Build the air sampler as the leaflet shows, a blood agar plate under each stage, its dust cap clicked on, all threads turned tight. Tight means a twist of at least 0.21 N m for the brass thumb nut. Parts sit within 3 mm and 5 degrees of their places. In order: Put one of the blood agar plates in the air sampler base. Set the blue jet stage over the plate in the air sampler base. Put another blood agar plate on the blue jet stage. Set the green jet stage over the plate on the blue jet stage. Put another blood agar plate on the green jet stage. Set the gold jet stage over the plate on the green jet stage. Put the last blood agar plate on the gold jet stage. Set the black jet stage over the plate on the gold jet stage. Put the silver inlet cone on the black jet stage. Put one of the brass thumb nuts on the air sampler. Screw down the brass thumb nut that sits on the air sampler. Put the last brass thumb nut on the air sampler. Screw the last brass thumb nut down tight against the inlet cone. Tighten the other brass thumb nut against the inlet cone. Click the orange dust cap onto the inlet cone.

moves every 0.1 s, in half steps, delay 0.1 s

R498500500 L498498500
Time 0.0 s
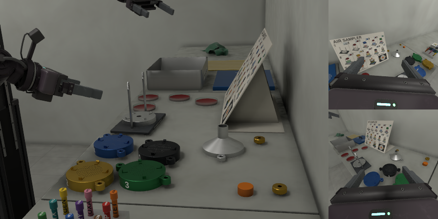C517 R453554477574539555559502419110e365469404 L495521609563537432427499431110e442422647

B498504504
B494513514
B489525527
R496496510 B483536540
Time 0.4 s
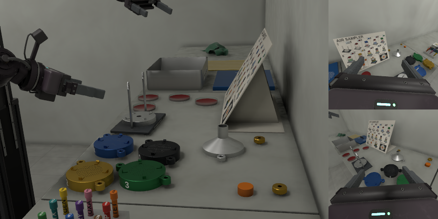C517 R454555484572539558562503422110e369469409 L491521617566538435430499428110e437422655

B478544549
B475550555
B475551557
B475550556
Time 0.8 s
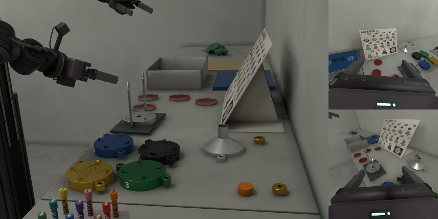C517 R455554521561539569574502433110e384469431 L470522659576537446443498418110e411422684

B477545552
B481538544
B486528533
B492517519
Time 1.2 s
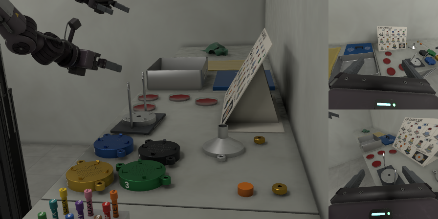C517 R452554549552539576582502443110e394469450 L448522688583537457454498411110e386422704

B498506507
hold
hold
L501500498
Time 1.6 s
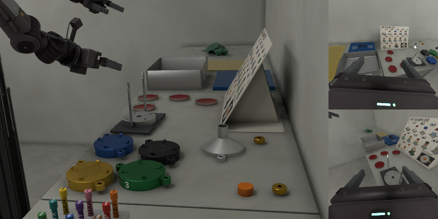C517 R452554549550539577583502444110e395469451 L447521688583537458456499410110e384422706

hold
hold
hold
hold
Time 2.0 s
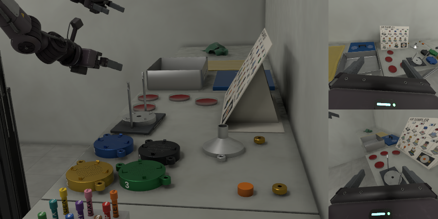C517 R452554551550539577583502444110e395469452 L446521689583537458456498410110e384422706

hold
hold
R503492486499504502500 L507498488502498501500
R508482473497508503500 L520502478501494503500
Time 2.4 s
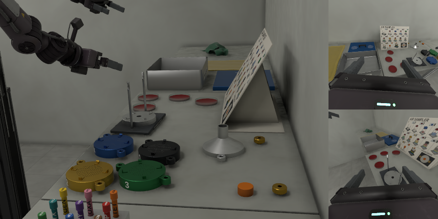C517 R452553549551540576582503443110e395468451 L447521688583537459456499410110e384422706

R520482456492516503500 L536520465502486505500
R528486440489524506500 L548542455503480508493
R534490430488530508500 L554558450503476508500
R536494426487532510500 L555566449504474510500
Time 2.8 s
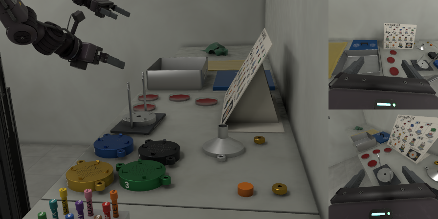C517 R458550537561548564572502430110e400458450 L457530680586542471469499405110e383428708

R533496427489532513500 L552570450504474512500
R531498428489532513500 L551570452502474512500
R531498428489532511500 L551570452503474510500
R531498428491532512500 L551572452502474512500
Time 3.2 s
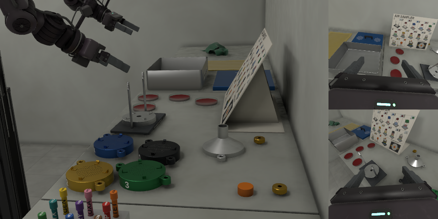C517 R465550524568558546555501417110e404450450 L468544670586549487486499401108e381445711

R530498430492530514500 L552572450502474512500
R529498432492530514500 L551570452500474511500
R524498441493526512500 L551572452500474511500
R517500453494520510500 L552572450500474511500
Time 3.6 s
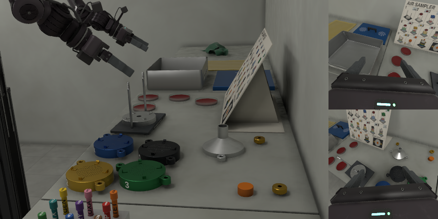C517 R472550507569568525533501406110e409439451 L482562658582556507508500400103e382483704

R511500468497514507500 L551570447498476510500
R506498479499510504500 L549570446498476510500
R502498490 L548572448497474512500
L548572448496474511500
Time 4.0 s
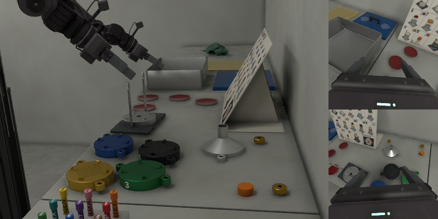C517 R475550502569571518525500403110e410436452 L494578647575563521527500404103e391506685

L548568450496476509500
L547566452496476509500
L538556457497478507500
L531546465497484507500
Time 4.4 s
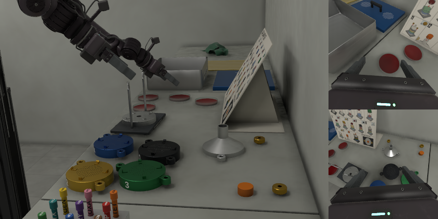C517 R475550502568571518525500403110e410436452 L504593636565568532544500410103e403517664

L520532478498490506500
L511518489497492501500
L503508497
hold
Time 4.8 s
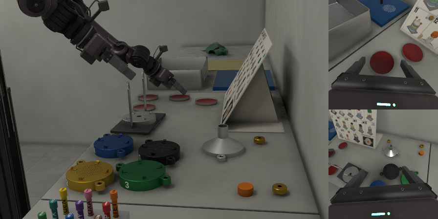C517 R474550502569571518526500403110e410436452 L508598633562570535549500413103e408519656

hold
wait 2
R497498501
R497496503 L495498502
hold
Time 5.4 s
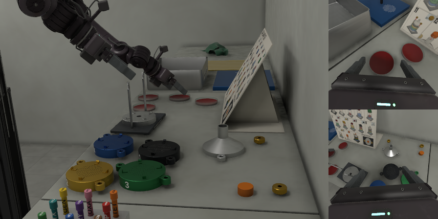C517 R474550502568571518526500403110e410436452 L508598633562570535549500413103e408519656

R497498503 L497498503
hold
hold
L502506505499500502500
L507514509
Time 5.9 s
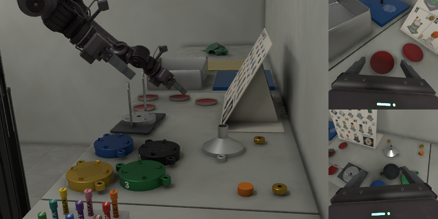C517 R474550502569570518526500403110e410436452 L508598633562570535549500413103e408519656

L510520513
L511524511
L507522509
L502514505
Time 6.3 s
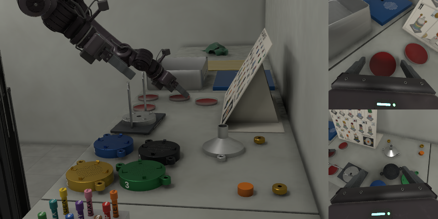C517 R474550502568571518526500403110e410436452 L510603635561571535549500413103e410519653

L499506502
hold
L497498501
L497498501500500500497
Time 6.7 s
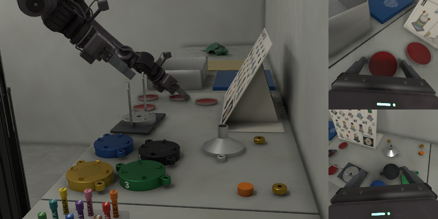C517 R474550502569571518526500403110e410436452 L510604635561571535549500413103e410519652

L497498503500500500496
L499500502
L499500502
hold
L497498501500500500497
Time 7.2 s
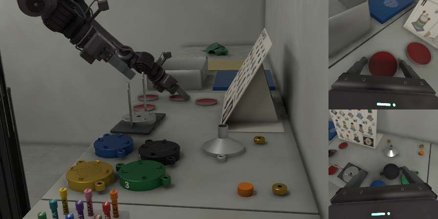C517 R474550502569571518526500403110e410436452 L511605635561571535549500413099e410519652

hold
L497498503500500500497
hold
L497498501500500500497
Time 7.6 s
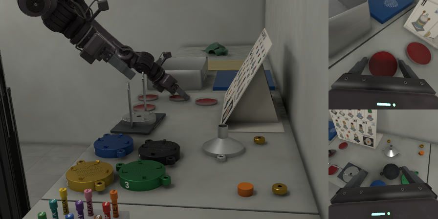C517 R474550502569570518526500403110e410436452 L510604635561571535549500413093e410519652

hold
L500498500500500500497
hold
L499500502498500499497
